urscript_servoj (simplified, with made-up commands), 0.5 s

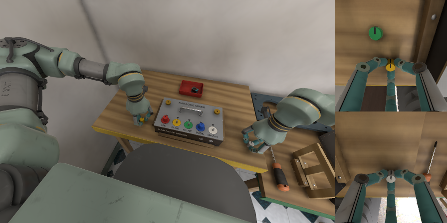R joints 107 56 -119 129 -117 86 -14, 381 -262 19, 0 0 -100, -49 -87 0, 18, tips 0 -17 147, 14 8 147, -15 8 147. L joints 99 50 -109 130 -121 92 -7, 380 218 19, 0 0 -100, 51 -86 0, 18, tips 0 16 147, 16 -9 147, -15 -9 147. Torso joints 266. Base. Camera 97 19 494, 60 16 -79, 25 -97 0
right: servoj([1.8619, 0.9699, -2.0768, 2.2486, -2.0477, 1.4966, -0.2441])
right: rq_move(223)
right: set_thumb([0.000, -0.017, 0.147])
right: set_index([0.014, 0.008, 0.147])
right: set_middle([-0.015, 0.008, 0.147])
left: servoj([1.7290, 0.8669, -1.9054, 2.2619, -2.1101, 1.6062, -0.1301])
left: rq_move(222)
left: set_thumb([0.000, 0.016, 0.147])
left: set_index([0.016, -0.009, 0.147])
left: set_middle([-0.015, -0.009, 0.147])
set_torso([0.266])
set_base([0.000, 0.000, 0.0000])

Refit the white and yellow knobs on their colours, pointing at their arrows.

right: servoj([1.9713, 0.9770, -2.0332, 2.2533, -1.9523, 1.5898, -0.3103])
right: rq_move(254)
right: set_thumb([0.000, -0.002, 0.139])
right: set_index([-0.006, -0.004, 0.134])
right: set_middle([0.006, -0.004, 0.134])
left: servoj([1.8321, 0.8716, -1.8548, 2.2698, -2.0093, 1.6844, -0.1794])
left: rq_move(255)
left: set_thumb([0.000, 0.001, 0.138])
left: set_index([-0.004, 0.003, 0.134])
left: set_middle([0.006, 0.003, 0.133])
set_base([0.000, 0.000, -0.0001])
